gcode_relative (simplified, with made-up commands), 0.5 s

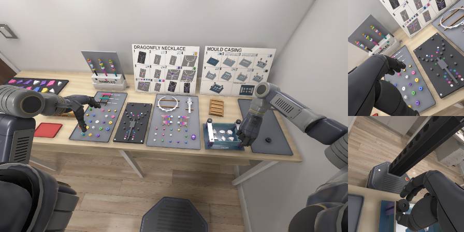R 439 -302 84, 0 1 -100, -93 36 0, 29, tips 14 25 125, 23 68 126, 6 69 126, -10 40 66, -22 39 59. L 404 369 230, 0 0 -100, -100 0 0, 96, tips 15 12 123, 21 -106 124, 4 -106 125, -13 -107 122, -28 -104 102. Base. Camera 108 8 665, 60 5 -80, 9 -100 0

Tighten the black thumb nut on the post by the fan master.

T1 G91 G1 X0.0 Y-1.1 Z-0.2 A0.1 B0.1 C0.2 S5.3
T1 M100 (thumb) 1.1 12.1 -2.2
T1 M100 (index) -0.3 -8.8 -1.3
T1 M100 (middle) 0.1 -6.6 -1.3
T1 M100 (ring) 0.0 0.0 -1.7
T1 M100 (little) 0.8 0.5 -2.1
T2 G91 G1 X-0.4 Y-0.3 Z0.2
